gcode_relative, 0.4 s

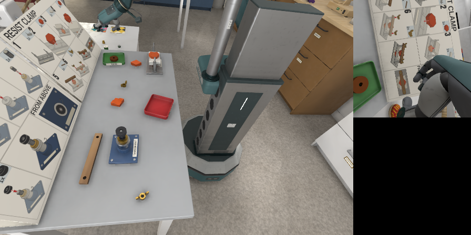R 140 666 142, 42 24 -87, -44 90 3, 23, tips 17 21 107, 16 74 108, 6 43 74. Base. Camera -735 445 539, 64 -14 -75, -8 -99 11

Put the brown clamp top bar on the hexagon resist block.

M100 (base) -56.1 0.0 0.1
